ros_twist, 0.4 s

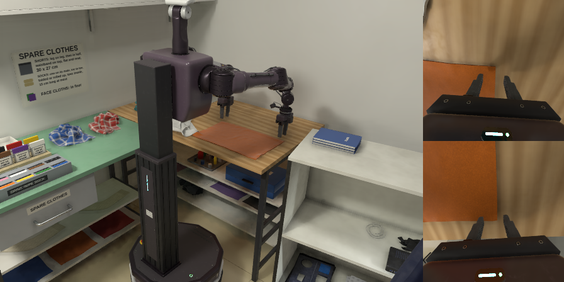R 608 -242 846, -7 0 -100, 100 2 -7, 44. L 599 168 848, -6 0 -100, 100 3 -6, 47. Base. Camera -1022 -1108 1661, 69 58 -43, 66 -76 2

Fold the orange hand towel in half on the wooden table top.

right_twist: {linear: {x: 0.019, y: -0.001, z: -0.055}, angular: {x: -0.01, y: -0.01, z: 0.03}}
right_gripper: {position: 0.044}
left_twist: {linear: {x: 0.002, y: 0.001, z: -0.058}, angular: {x: 0.00, y: 0.01, z: 0.00}}
left_gripper: {position: 0.047}
cmd_vel: {linear: {x: 0.000, y: 0.000}, angular: {z: 0.000}}
